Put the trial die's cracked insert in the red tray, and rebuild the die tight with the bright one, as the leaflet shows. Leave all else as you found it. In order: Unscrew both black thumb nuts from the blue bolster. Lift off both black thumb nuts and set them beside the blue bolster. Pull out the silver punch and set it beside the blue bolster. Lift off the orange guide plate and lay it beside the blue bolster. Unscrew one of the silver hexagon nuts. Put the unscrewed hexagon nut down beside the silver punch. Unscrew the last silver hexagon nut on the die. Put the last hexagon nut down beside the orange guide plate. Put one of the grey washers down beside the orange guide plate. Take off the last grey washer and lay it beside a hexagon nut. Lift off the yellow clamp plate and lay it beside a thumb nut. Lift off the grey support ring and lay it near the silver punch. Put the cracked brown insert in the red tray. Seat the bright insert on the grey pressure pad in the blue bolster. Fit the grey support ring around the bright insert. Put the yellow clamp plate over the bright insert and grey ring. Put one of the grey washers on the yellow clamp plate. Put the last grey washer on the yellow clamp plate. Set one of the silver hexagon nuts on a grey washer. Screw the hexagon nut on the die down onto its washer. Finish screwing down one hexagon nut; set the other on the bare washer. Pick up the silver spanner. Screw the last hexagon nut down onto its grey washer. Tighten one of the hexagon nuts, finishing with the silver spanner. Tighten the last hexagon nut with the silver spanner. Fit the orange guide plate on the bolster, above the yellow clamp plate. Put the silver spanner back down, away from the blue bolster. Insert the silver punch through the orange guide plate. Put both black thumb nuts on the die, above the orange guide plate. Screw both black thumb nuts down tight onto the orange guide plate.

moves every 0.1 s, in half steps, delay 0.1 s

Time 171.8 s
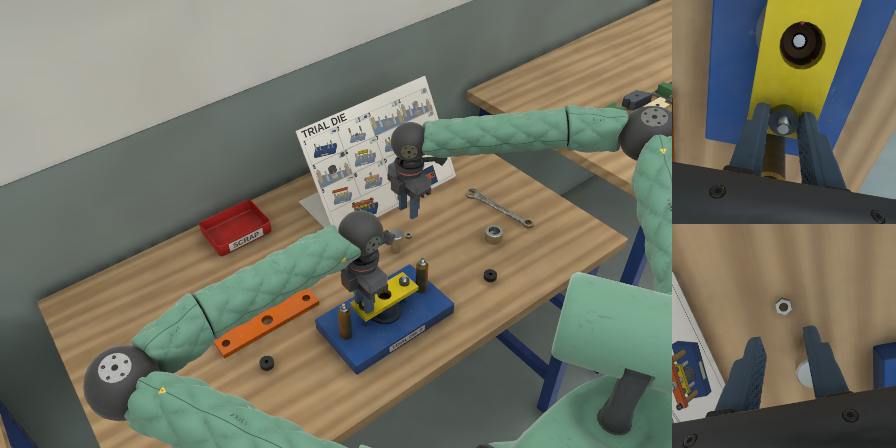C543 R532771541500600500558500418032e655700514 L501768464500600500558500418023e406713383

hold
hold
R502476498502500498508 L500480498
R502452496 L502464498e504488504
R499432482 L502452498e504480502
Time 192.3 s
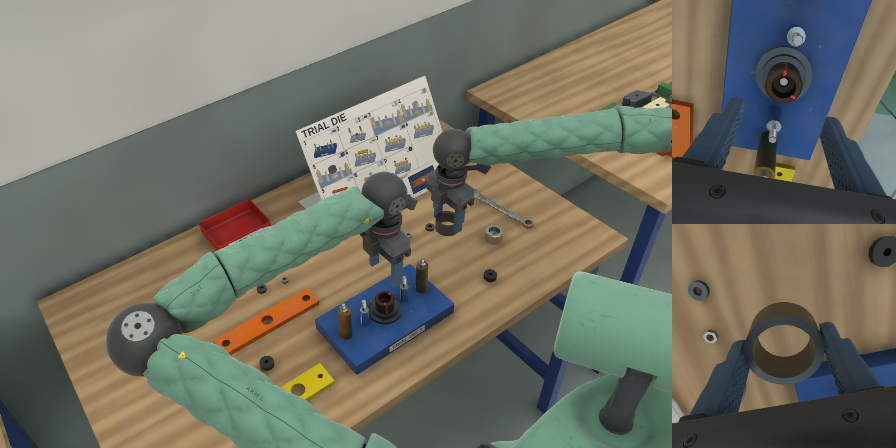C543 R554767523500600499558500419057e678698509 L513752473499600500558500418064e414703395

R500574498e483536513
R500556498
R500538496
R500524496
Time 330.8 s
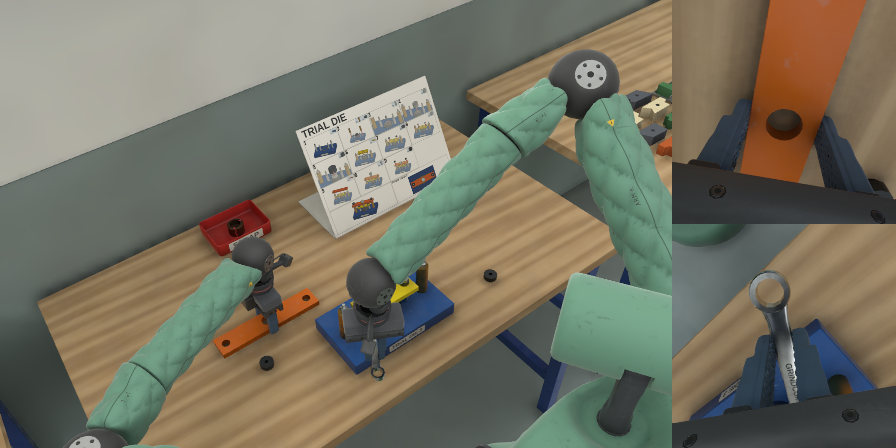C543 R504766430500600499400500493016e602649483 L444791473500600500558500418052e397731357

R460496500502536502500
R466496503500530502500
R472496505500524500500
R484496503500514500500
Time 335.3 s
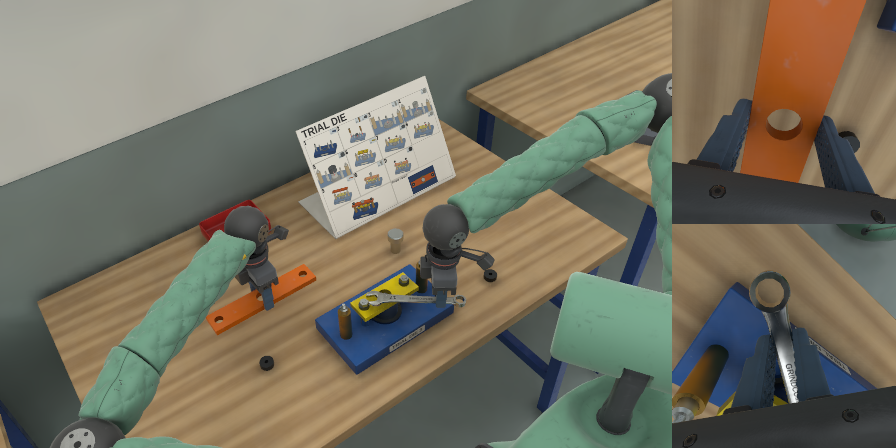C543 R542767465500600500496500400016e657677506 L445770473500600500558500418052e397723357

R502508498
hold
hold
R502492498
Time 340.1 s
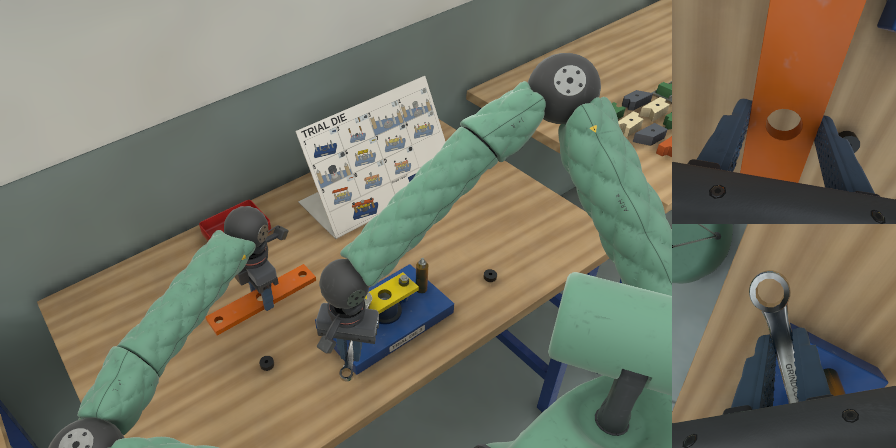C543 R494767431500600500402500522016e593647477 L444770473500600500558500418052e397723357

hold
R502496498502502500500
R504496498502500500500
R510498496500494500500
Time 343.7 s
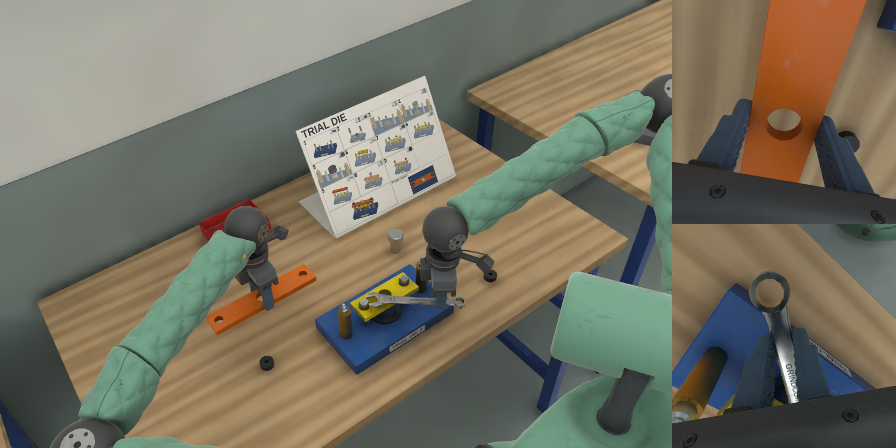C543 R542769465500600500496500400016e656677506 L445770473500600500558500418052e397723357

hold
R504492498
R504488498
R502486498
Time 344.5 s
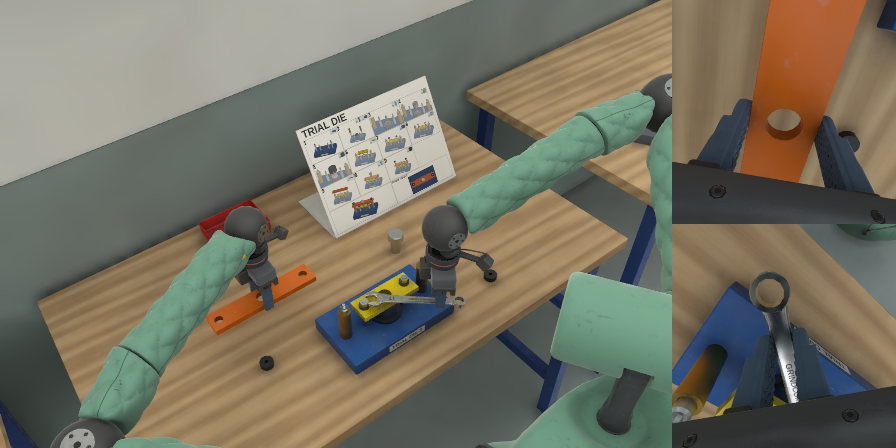C543 R542767465500600500496500400016e656677506 L444770473500600500558500418052e397723357

R492496496
R490496496
R490498496
R492498496
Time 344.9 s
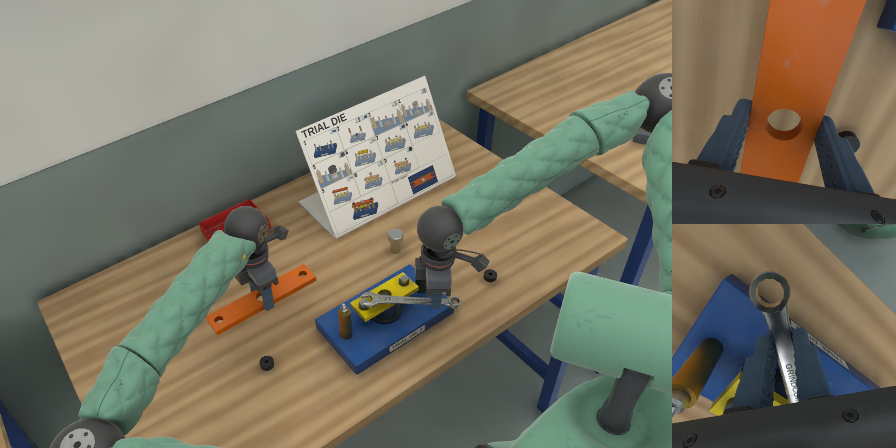C543 R539767464500600500495500400016e653677506 L445770473500600500558500418052e397723357

R492496496
R492496498
R492496498e484504503
Re486504503
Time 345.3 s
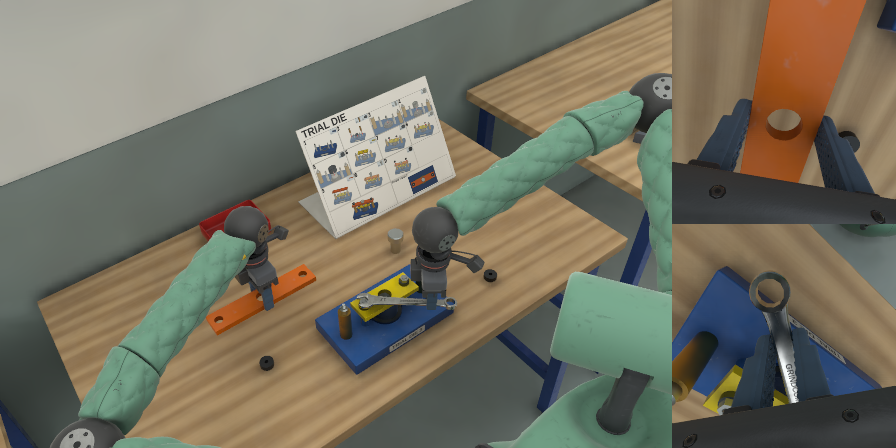C543 R537767464500600500496500400016e651677506 L445770473500600500558500418052e397723357

R498496498
hold
R502496498
hold
R502496490498506502500
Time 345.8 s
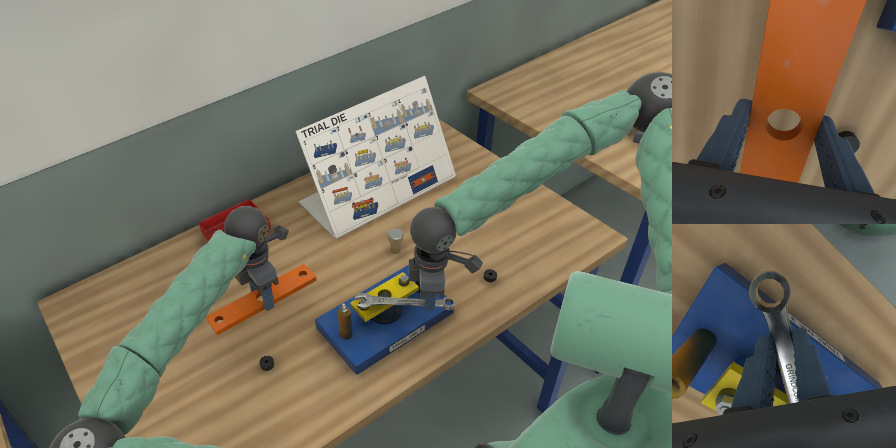C543 R536767463500600500495500400016e649676506 L445770473500600500558500418052e397723357

R501496476498516502500
R497496466500526500500
R496498460500532500500e464480490
R492498456500536500500
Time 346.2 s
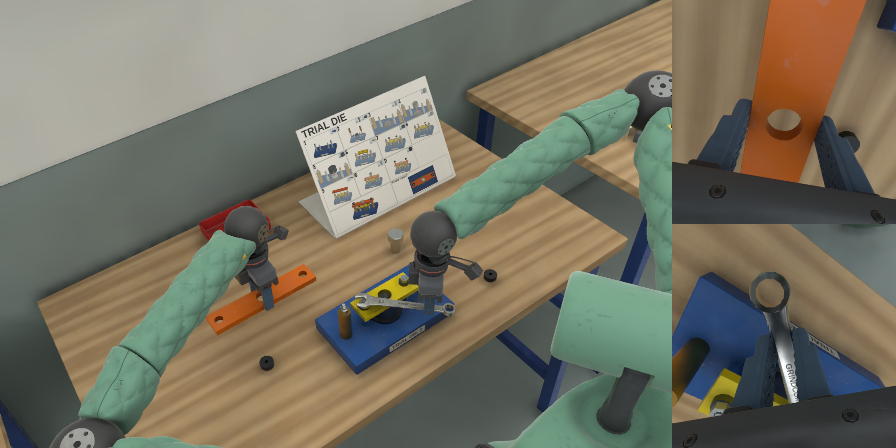C543 R536767459500600500484500401016e647674506 L445770473500600500558500418052e397723356

R488496451500540500500
R482496451500542502500
R476496451500544502500
R470496451500546502500e435472479
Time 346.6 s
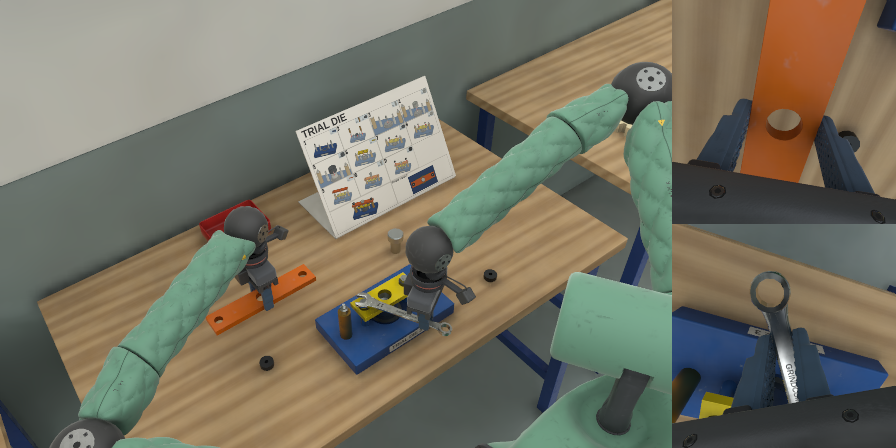C543 R533767449500600500454500411016e638667502 L444770473500600500558500418052e397723357

R466496450500546502500e431472477
R458496452500550502500e427476475
R456496460500550502500e429478473
R454498464500550502500e429480473
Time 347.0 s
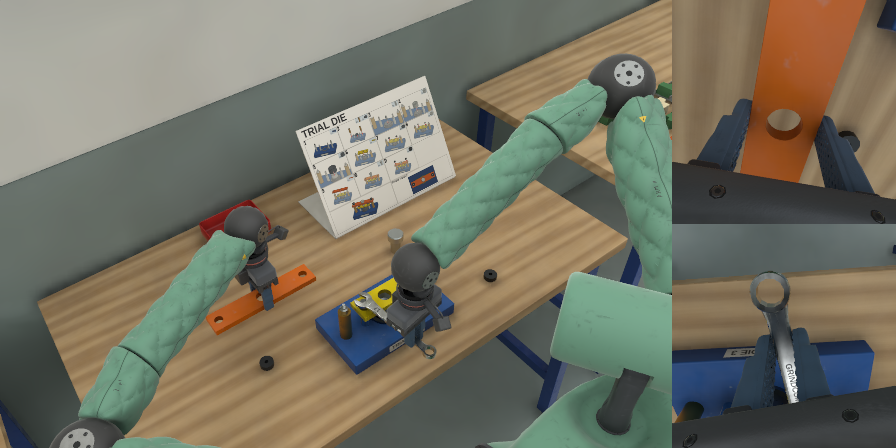C543 R525767439500600500425500434016e624659496 L444770473500600500558500418052e397723357

R449496468498550502500e429482471
R447496474500550502500
R449496480500548502500
R449496486500546500500
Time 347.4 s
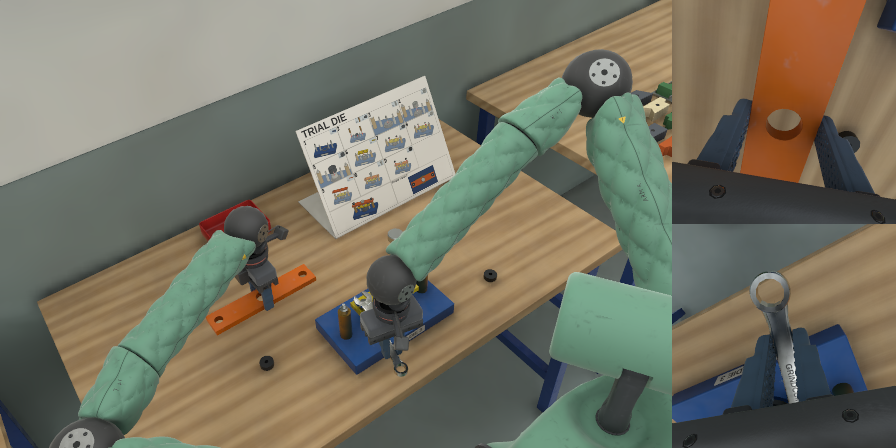C543 R513767432500600500406500467016e609652488 L444770473500600500558500418052e397723357

R450496492500542500500
R454496496500540502500e449494474
R460496500500536502500
R464496500500532502500
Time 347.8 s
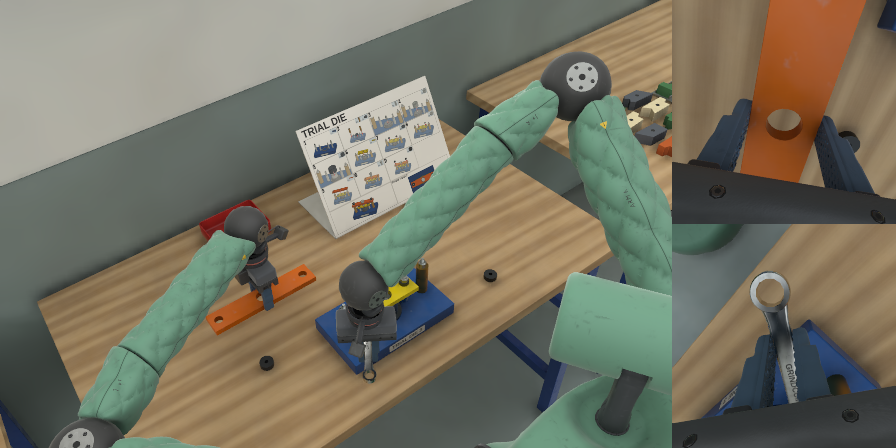C543 R501767430500600500400500501016e598649481 L444770473500600500558500418052e397723357

R470496503502528502500
R480496503502520500500
hold
hold
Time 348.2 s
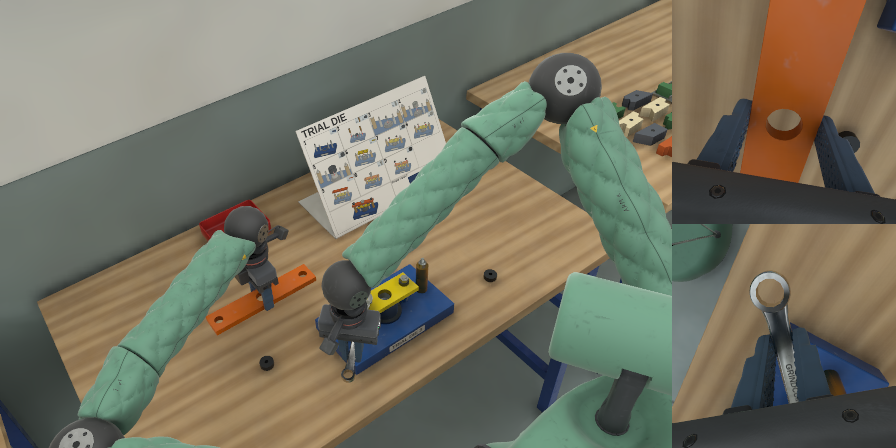C543 R494767431500600500402500522016e593647477 L444770473500600500558500418052e397723357

hold
hold
R503496486
R505496476
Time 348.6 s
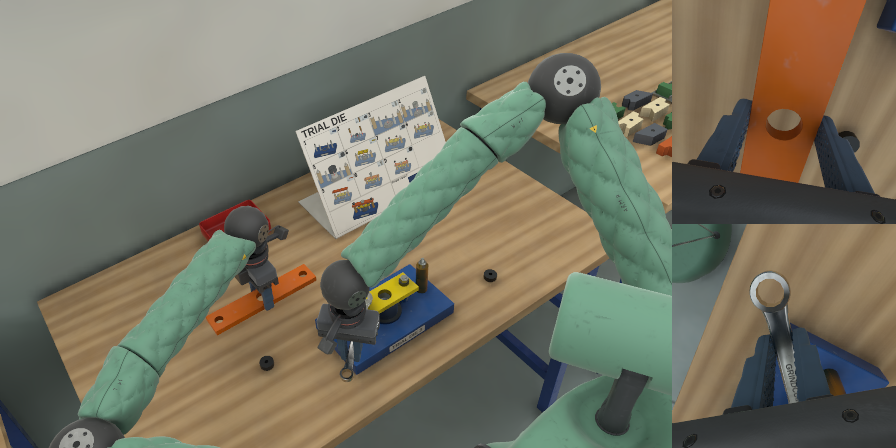C543 R494767431500600500402500522016e593647476 L445770473500600500558500418052e397723357

R505496472
R503496474
R503496476
R509496480500498500500
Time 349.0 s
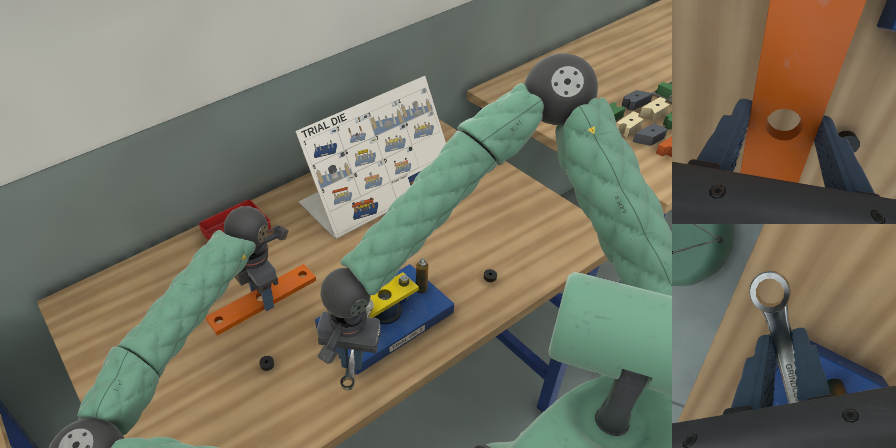C543 R494767425500600500402500522016e591646474 L444770473500600500558500418052e397723357

R539498488500478500500e513512517
R570500495500454500500e540518538
R598498506500436500500e567530559
R611498519500426500500e587540572
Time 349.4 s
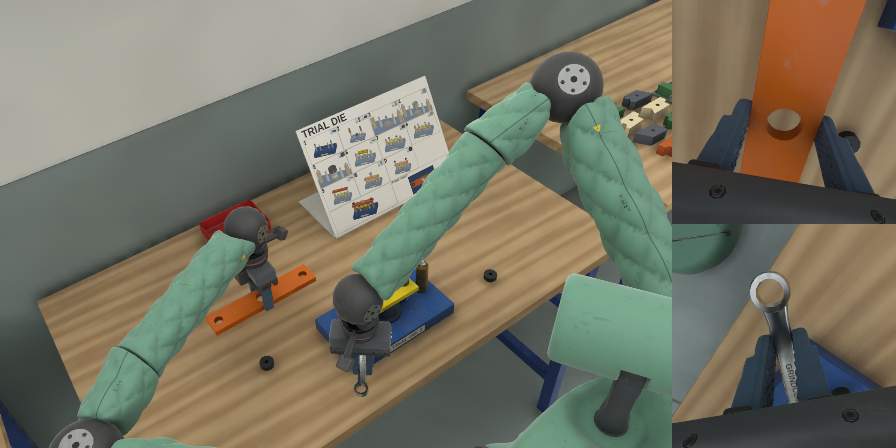C543 R502768423500600500400500504016e596646477 L444770473500600500558500418052e397723357

R618502541500416498500e607556581
R615502561500410498500e624566584
R605502579500410498500e633576578
R590500592502412498500e633578564
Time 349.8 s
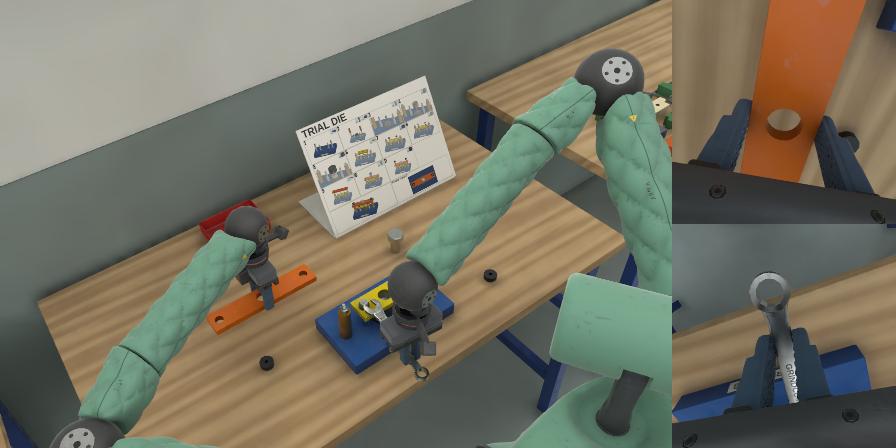C543 R526768431499600499417499445016e621656493 L445770473500600500558500418052e397723357

R570498603502414498500e624578551
R547496604502422498500e602572539
R530498597502430500500e579564529
R516498583502444500500e551550520
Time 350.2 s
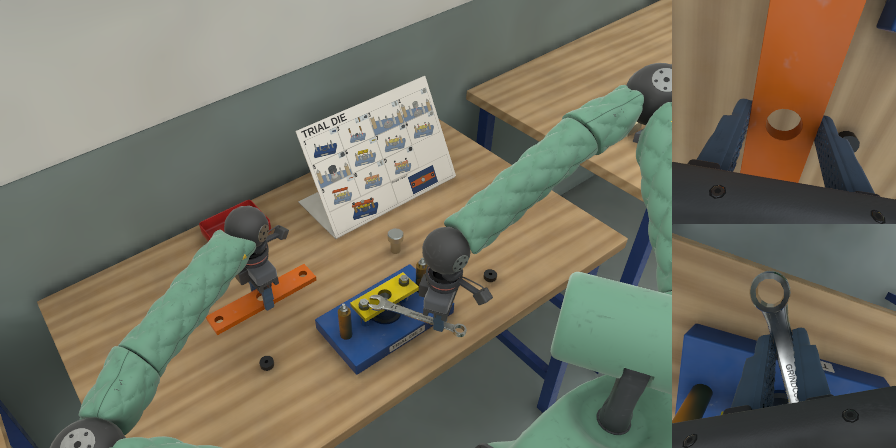C543 R542769453500600500468499405016e649671504 L445770473500600500558500418052e397723357

R508496550502466500500e523534513
R503496518e504516506
R502496500500498500500e494506504
hold
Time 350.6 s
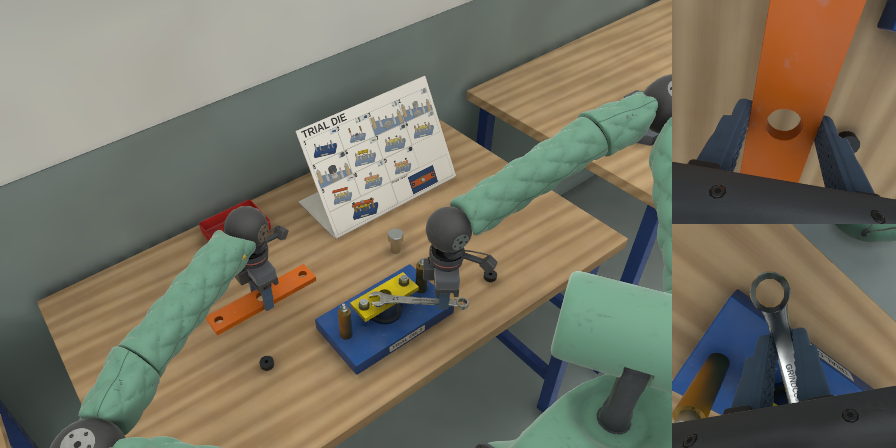C543 R544769465500600500495500400016e657677506 L445770473500600500558500418052e397723356

R502498498
hold
hold
hold
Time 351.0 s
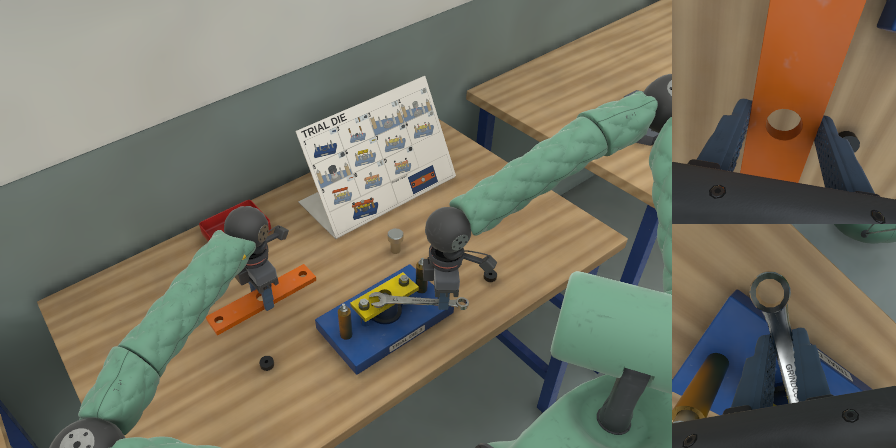C543 R544769465500600500495500400016e657677506 L445770473500600500558500418052e397723357

R500494498
R496494498
R494496498
R492496498
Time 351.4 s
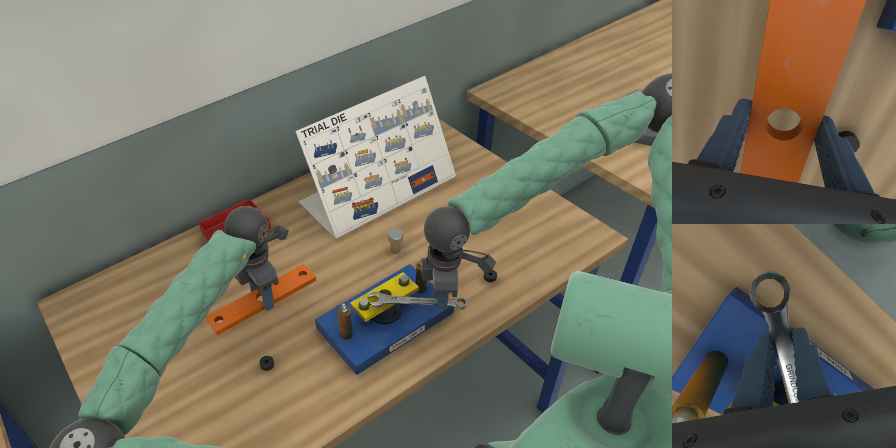C543 R543769465500600500495500400016e657677506 L445770473500600500558500418052e397723357

R490496496
R490496496
R492496496500500502500
R492496496
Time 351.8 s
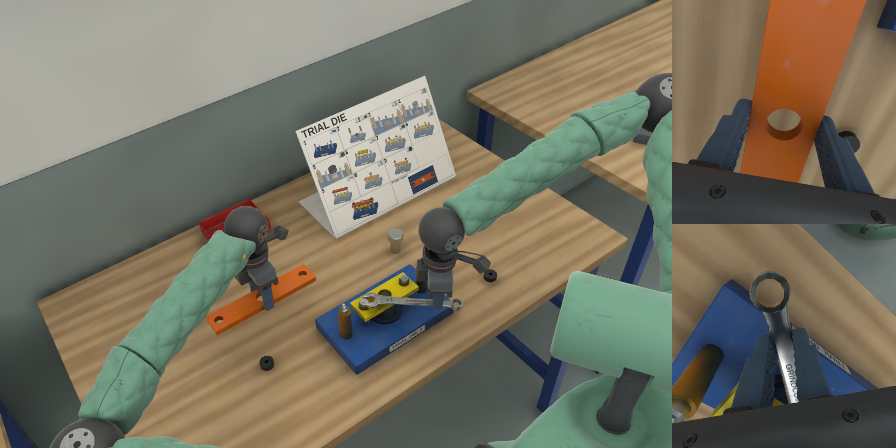C543 R540769464500600500495500400016e654677506 L444770473500600500558500418052e397723357

R492496496
R492496496
R492496498
R494496498
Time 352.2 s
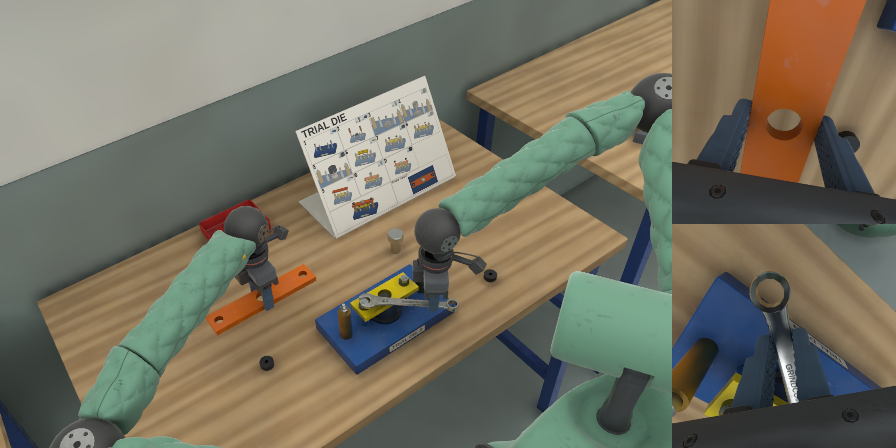C543 R538769464500600500495500400016e651677506 L445770473500600500558500418052e397723357

hold
hold
R501496484502512502500
R499498470502524502500e474488495
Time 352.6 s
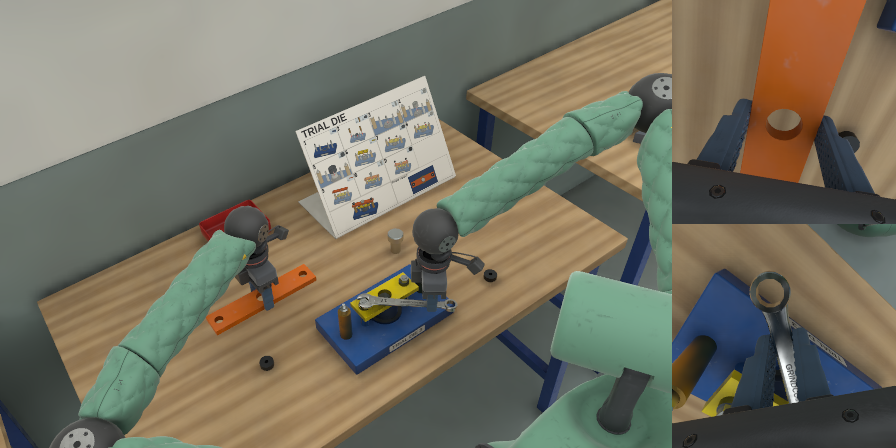C543 R538769463500600500494500400016e650677507 L445770473500600500558500418052e397723357

R496496462500530500500e468484493
R492496456498532500500e464486494
R488498451498536502500e456482492
R482498449500540502500e448480490
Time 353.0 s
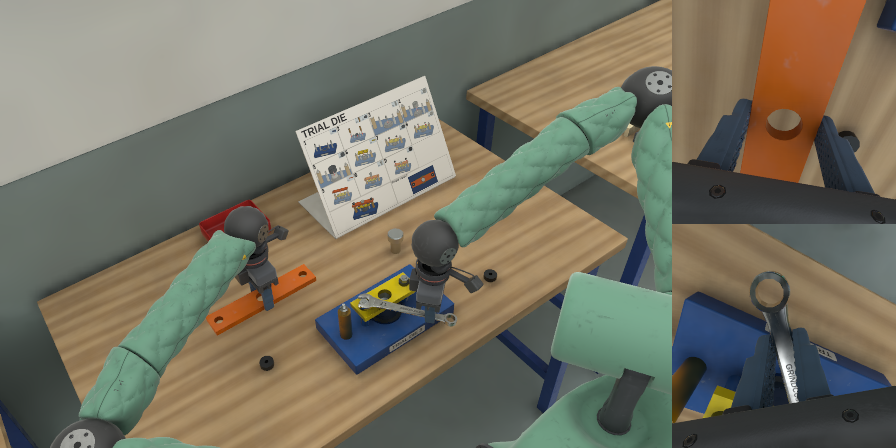C543 R536769455500600500470500405016e645672504 L445770473500600500558500418052e397723356

R476496447500544502500e442480487
R470496447498548502500e437478483
R464496448498548502500
R460498450500550502500
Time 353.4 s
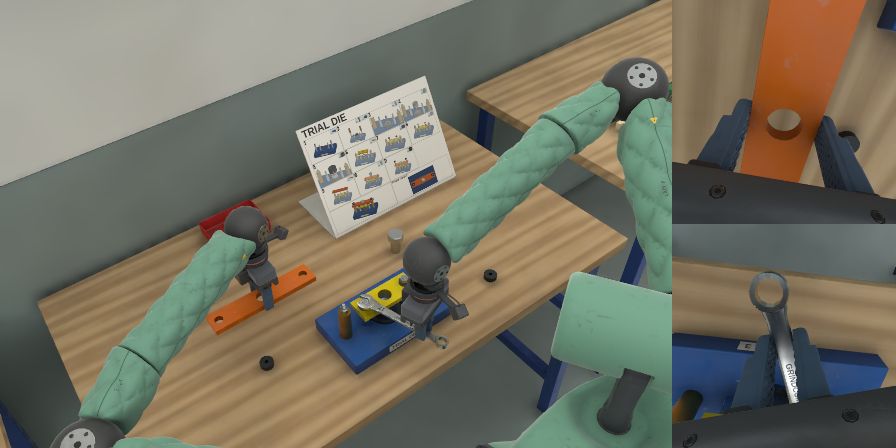C543 R531768444500600500439501421016e633664500 L445770473500600500558500418052e397723357

R454498454500550504500
R448496458498552504500e427480473
R444496463498552504500e427480471
R441496469500552504500e427482469
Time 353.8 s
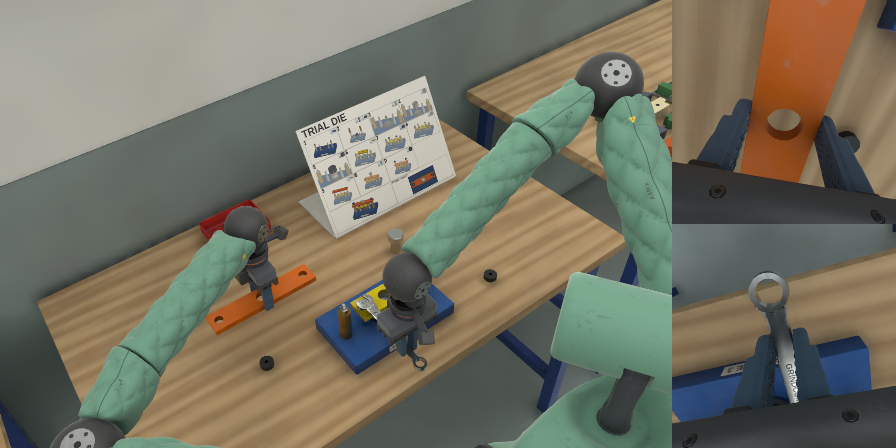C543 R521768434501600500414501450016e618657493 L445770473500600500558500418052e397723357

R439496475500550504500e433488471
R439498481500550504500e437492471
R438496487500548504500e443494473
R440496493500544506500e449496476
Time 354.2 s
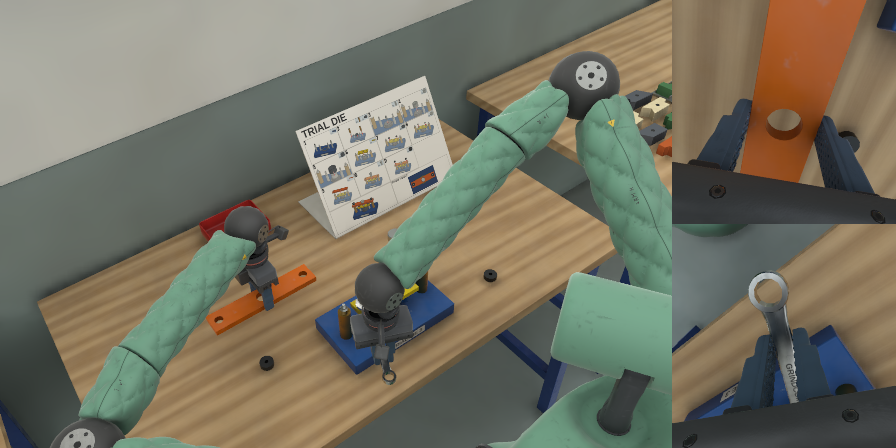C543 R509769429502600500401502484016e604651485 L445770473500600500558500418052e397723357

R444496500500542506500e453496476
R448496504502538506500
R454496506502534506500
R460496508502528506500
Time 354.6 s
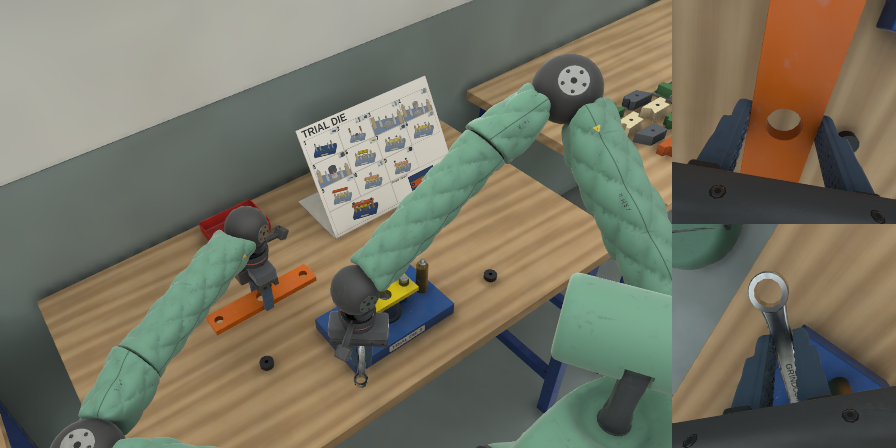C543 R498768429502600500401502513016e594649479 L445770473500600500558500418052e397723357

R474496507502518506500
hold
R492496504502504504500
hold
hold
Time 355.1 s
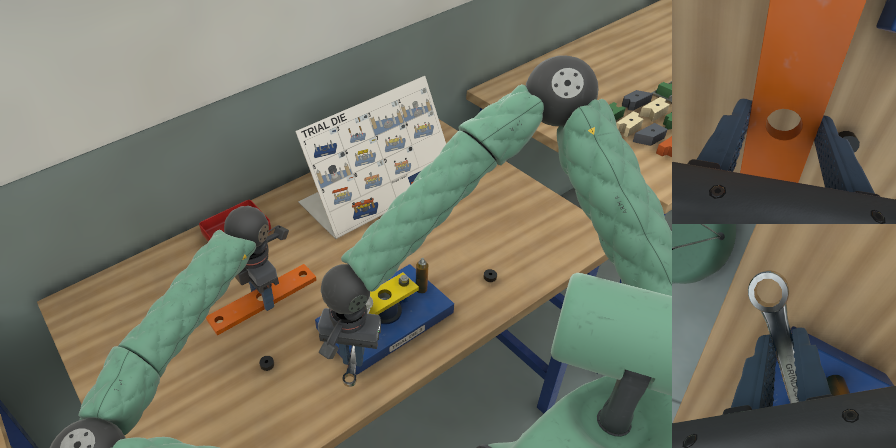C543 R495768429501600499402502522016e591648477 L445770473500600500558500418052e397723357

R504496502502494504500
R516496499502484504500
R518496493502486504500
R513494485
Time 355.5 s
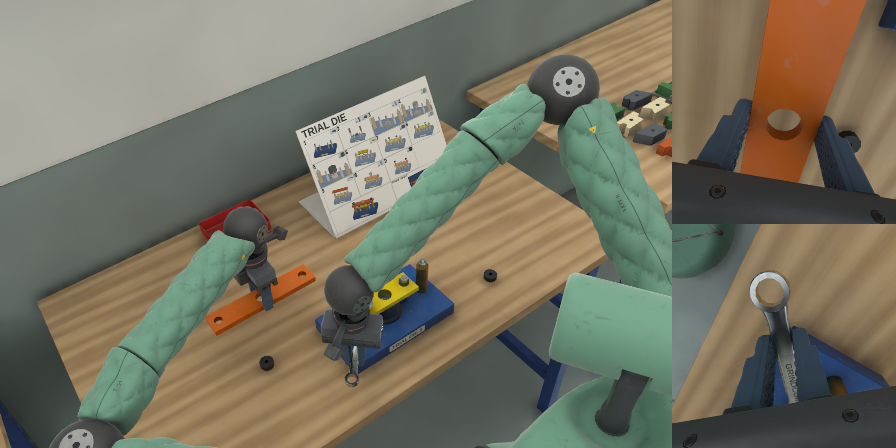C543 R496769429500600500401500516016e593648477 L444770473500600500558500418052e397723357

R507496472500498500500
R507496466e476504491
R505496478e482504493
hold
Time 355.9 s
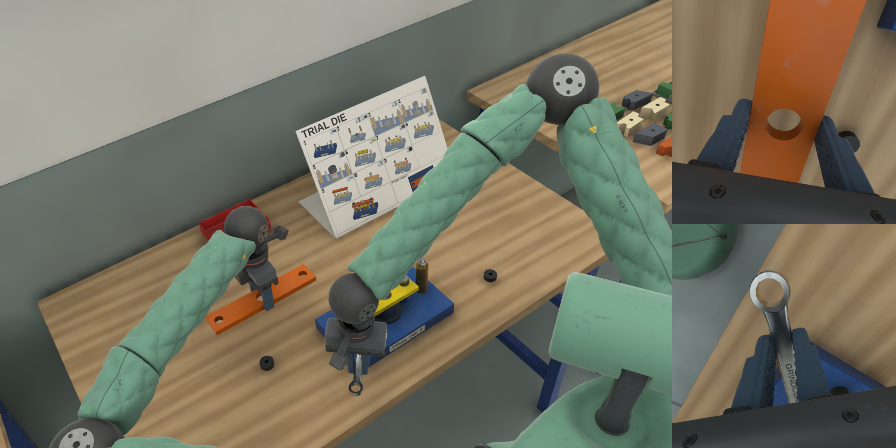C543 R497768423500600500401500514016e592647476 L444770473500600500558500418052e397723357

hold
hold
R504480498
R502464498
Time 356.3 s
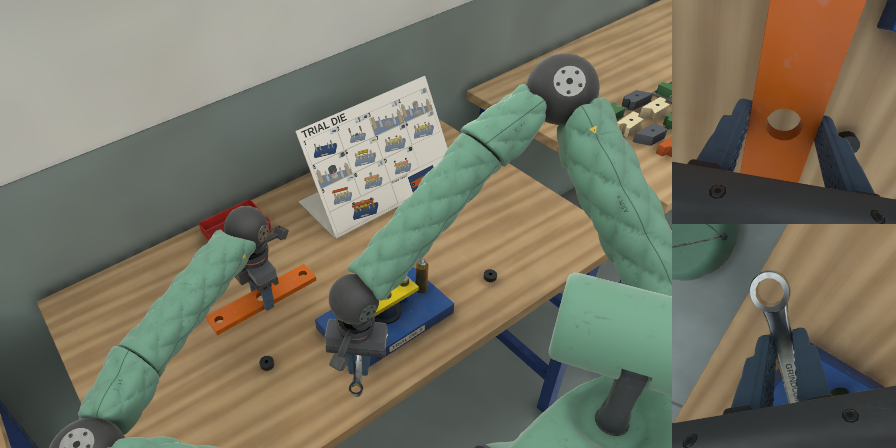C543 R498768423500600500401500514016e592647475 L445770473500600500558500418052e397723357

R502452498
R506446500
R524440507e536490508
R547438516500496498500e557488515
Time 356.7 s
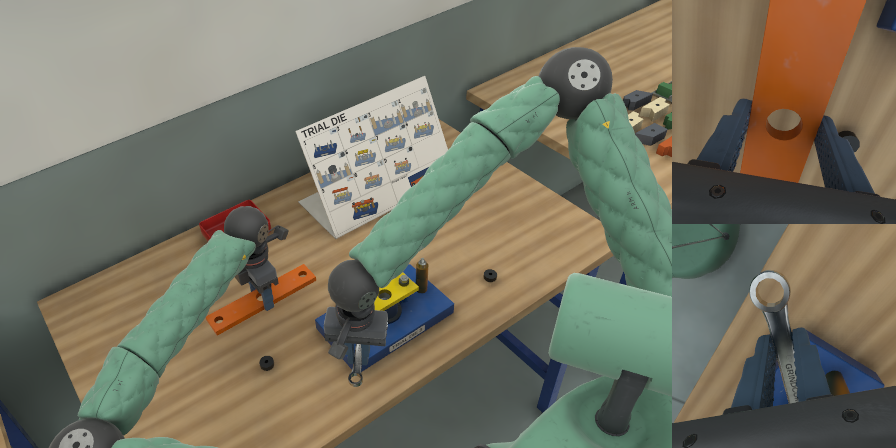C543 R498758424499600500401499515016e597644475 L444770473500600500558500418052e397723357

R571458527500486500500e573504531
R587482536500476500500e582518544
R592494538500472498500e584528548
R594500538502472498500e586532546
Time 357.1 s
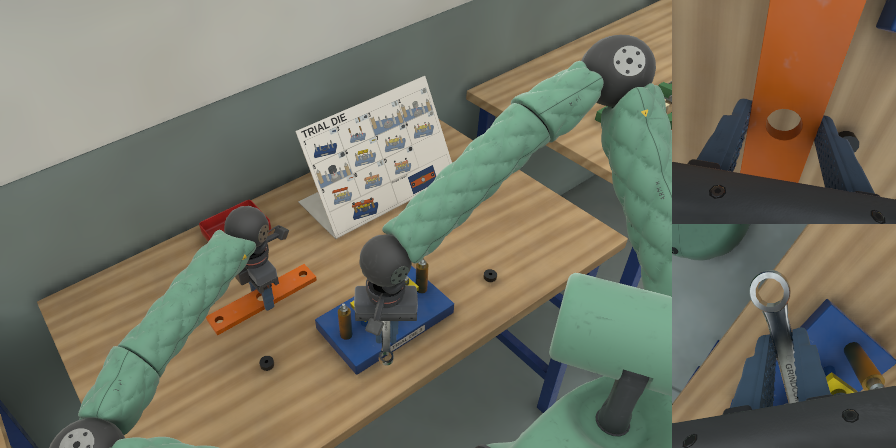C543 R514751430499600500400499502016e615642480 L445770473500600500558500418052e397723357

R593510536502472500500e582534542
R585520532500474500500e572538539
R561534523500484498500
R534542511
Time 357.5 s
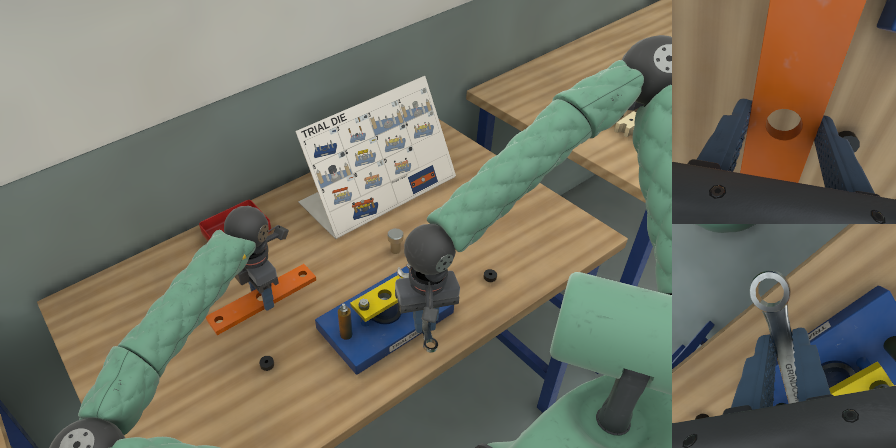C543 R533755438499600500402499482016e635648489 L445770473500600500558500418052e397723357

R512536505
R506528500
R504524498
R504524498
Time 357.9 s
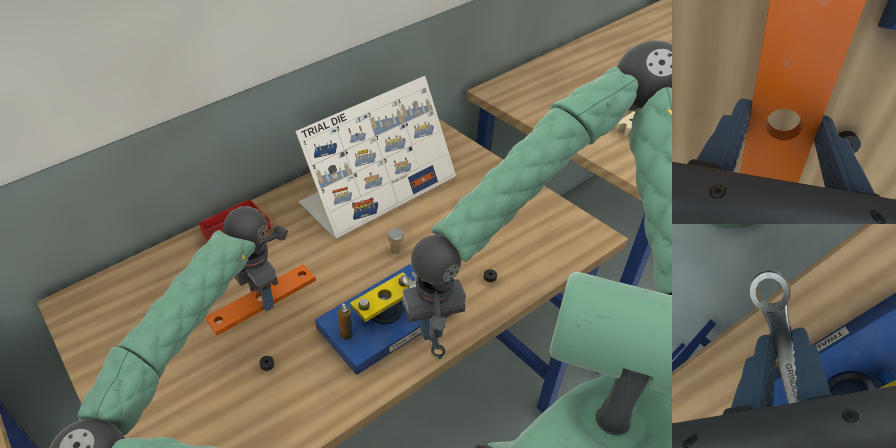C543 R535763439500600500402500481016e635652492 L444770473500600500558500418052e397723357

R502522500
R502518500e482512507
R502510498e488508505
Re492508506
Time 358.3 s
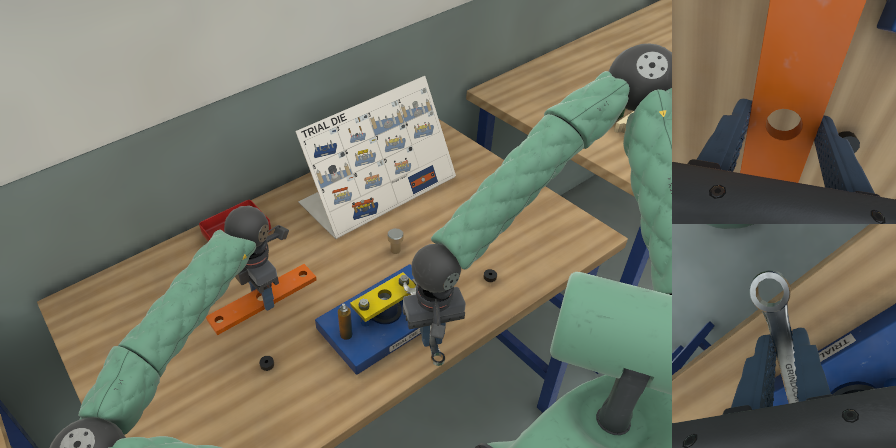C543 R535768439500600500402500481016e633654493 L445770473500600500558500418052e397723357

hold
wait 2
R502498500
R500498502
R500496506
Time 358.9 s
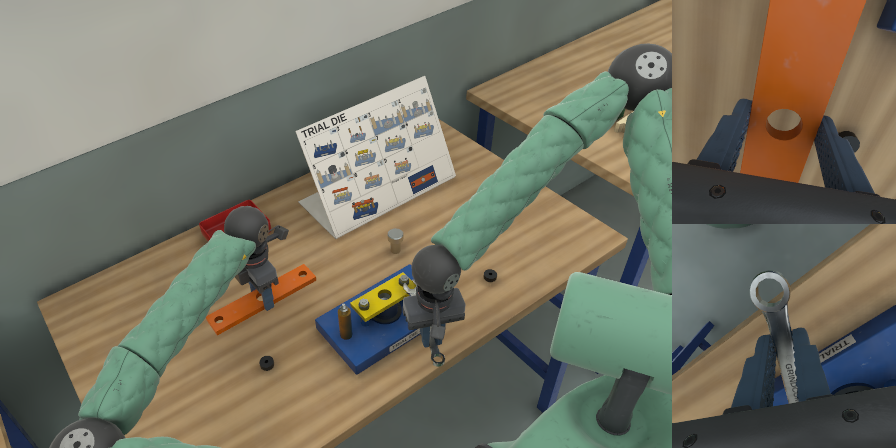C543 R535769439500600500402500481016e632654493 L445770473500600500558500418052e397723357

R500496508
R498496508
R498496508
R498496510
